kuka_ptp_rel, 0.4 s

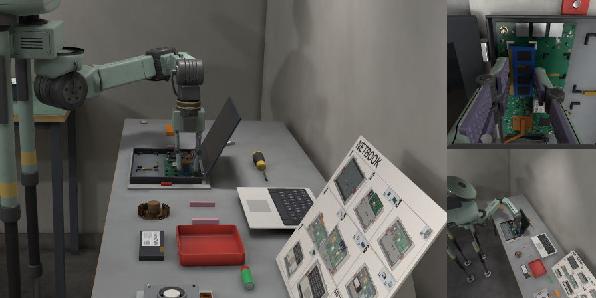R joints -45 96 80 129 -101 -94 5, 572 -127 46, 0 0 -100, -100 0 0, 29. Torso joints 599. Base. Camera 486 -1881 592, 10 96 -28, 99 -9 4

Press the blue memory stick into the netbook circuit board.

PTP_REL {A1 -0.09, A2 -0.73, A3 1.17, A4 0.34, A5 1.28, A6 0.50, A7 -0.05}
GRIP(23.4)
